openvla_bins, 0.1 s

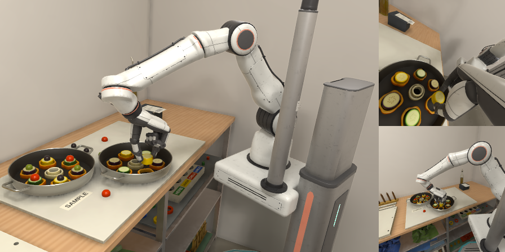R -148 101 1127, -8 93 37, 73 -20 66, 20, tips 21 38 176, 21 95 178, 10 63 90, -14 60 79, -31 60 72. Base. Camera 599, 8 -93 -35

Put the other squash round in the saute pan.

128 131 127 128 128 128 8 128 128 128 128 128 128 128 128 128 128 128 128 128 128 128 128 128 128
